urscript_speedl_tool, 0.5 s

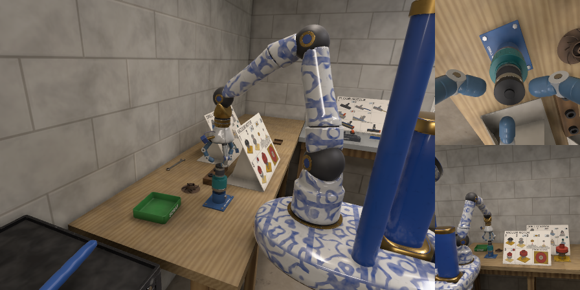R 24 385 907, -1 100 1, -28 -1 96, 49, tips 0 -32 133, 28 16 133, -28 16 133. Base. Camera 1416, 1 32 95, 100 -3 0

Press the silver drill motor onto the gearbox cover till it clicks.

speedl(in_tool([-0.038, -0.031, -0.138, -0.43, 0.29, 0.01]), a=5)
rq_move(167)
set_thumb([0.000, 0.000, 0.000])
set_index([0.000, 0.000, 0.000])
set_middle([0.000, 0.000, 0.000])
set_base([0.000, 0.000, 0.000])
